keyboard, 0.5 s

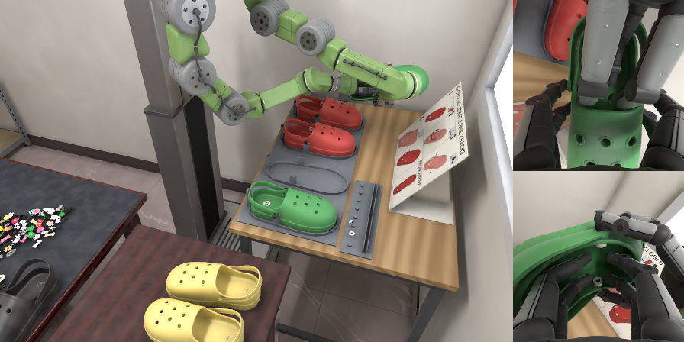R 396 668 1201, 94 24 23, 33 -53 -78, 18, tips 19 -17 147, 18 17 147, -18 17 146, -18 -18 147. L 418 666 1197, 3 50 87, -11 -86 50, 110, tips 19 74 143, 18 -52 151, -18 -43 148, -18 64 143. Base. Camera 898, -2 66 75, 100 3 0

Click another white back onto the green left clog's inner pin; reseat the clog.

R> w1 x16 thumb 0 12 -1 index 0 -9 0 middle 0 -9 -1 ring 0 8 0 L> x15 index 1 0 0
